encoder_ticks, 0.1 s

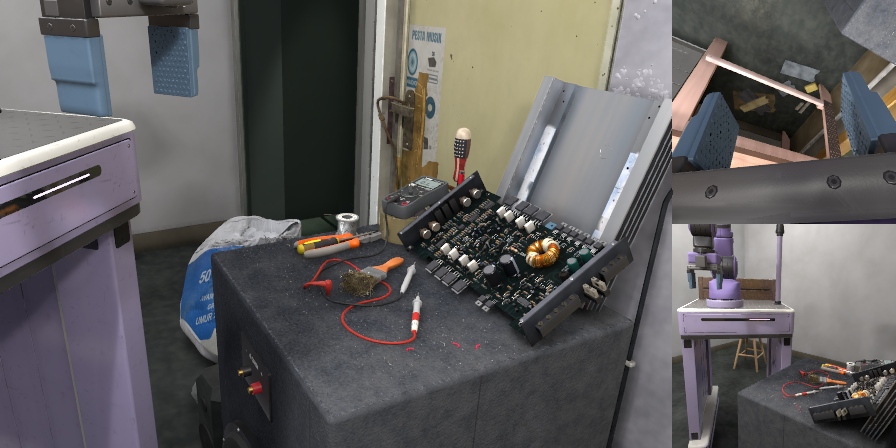R joints 5 13 -1 136 1 30 3, 623 -112 349, 0 0 -100, 16 99 0, 80. Camera 890 -489 418, -26 89 -37, 96 29 1
2102,2201,2032,3598,2055,2394,2077,80

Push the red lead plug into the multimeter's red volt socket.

2024,2236,2007,3606,2076,2352,2278,73
